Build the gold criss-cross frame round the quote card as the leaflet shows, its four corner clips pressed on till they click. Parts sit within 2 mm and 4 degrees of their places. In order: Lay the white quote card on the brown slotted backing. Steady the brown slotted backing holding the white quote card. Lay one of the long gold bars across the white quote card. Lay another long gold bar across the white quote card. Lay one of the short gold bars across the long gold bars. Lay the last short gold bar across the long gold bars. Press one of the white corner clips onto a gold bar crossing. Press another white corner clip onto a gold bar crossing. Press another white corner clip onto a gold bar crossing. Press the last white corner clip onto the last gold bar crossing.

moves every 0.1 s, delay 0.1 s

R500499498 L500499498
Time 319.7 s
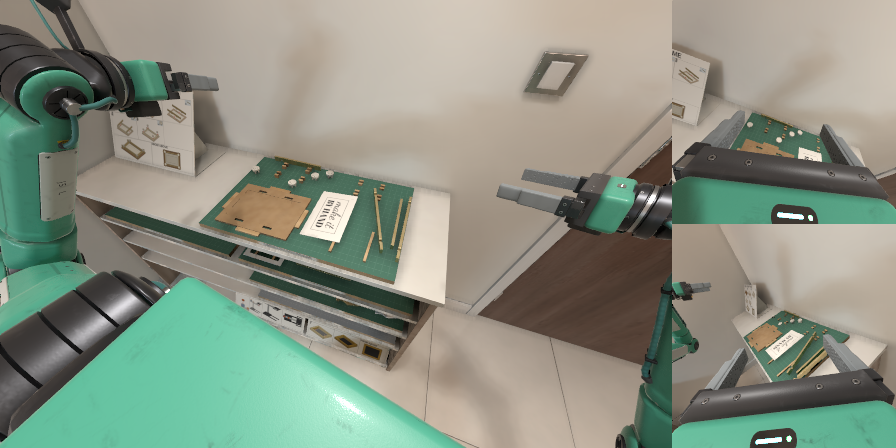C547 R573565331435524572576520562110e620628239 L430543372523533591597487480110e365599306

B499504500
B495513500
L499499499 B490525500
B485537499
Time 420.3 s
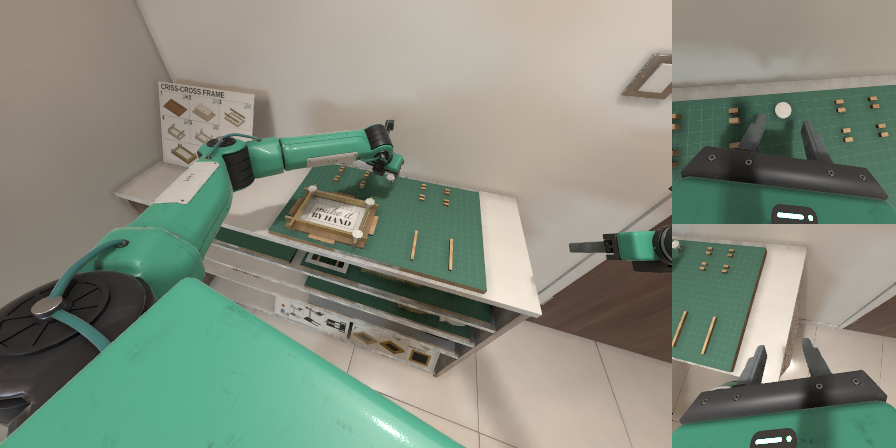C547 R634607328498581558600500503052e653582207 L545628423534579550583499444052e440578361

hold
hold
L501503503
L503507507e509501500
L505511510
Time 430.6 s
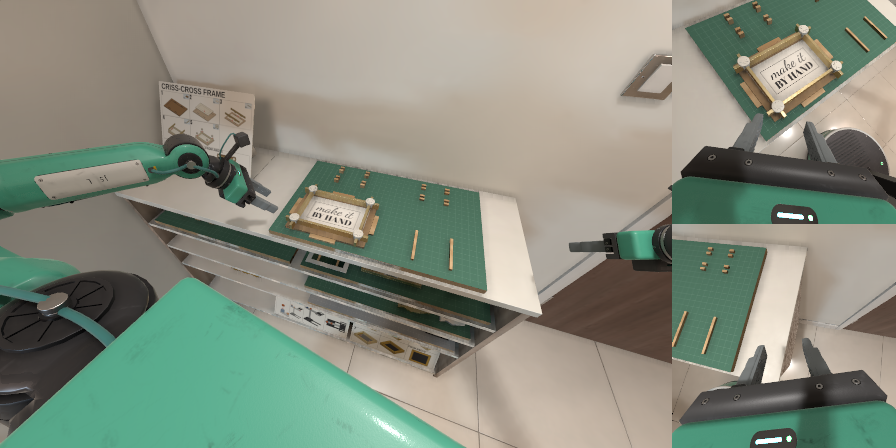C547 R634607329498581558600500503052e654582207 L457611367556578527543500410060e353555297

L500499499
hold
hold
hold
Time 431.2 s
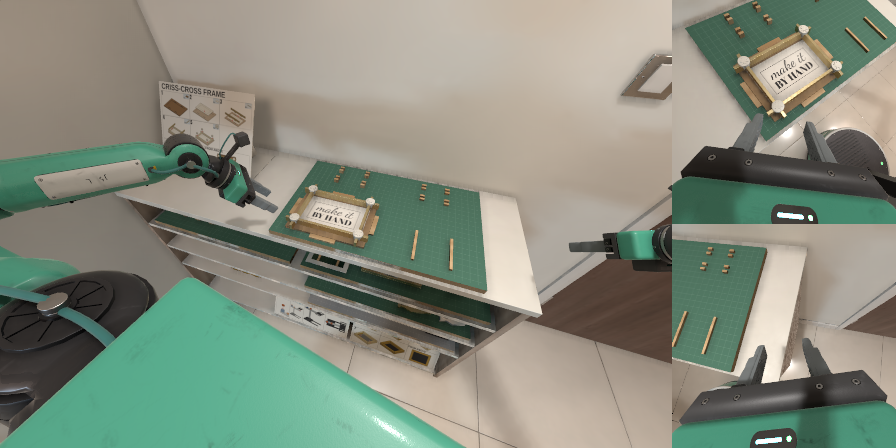C547 R634607329498581558600500503052e654582207 L457610367556578527543500410060e353555297

done
